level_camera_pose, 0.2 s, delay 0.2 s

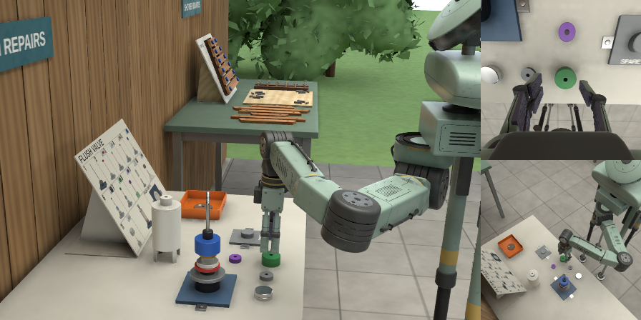R 87 623 1378, -2 100 -1, 11 1 99, 66. Base. Camera 691, 1 29 96, 100 -2 0
R522656594498600499511501599066 B500500500

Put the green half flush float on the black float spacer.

R522660597500600500511500599066
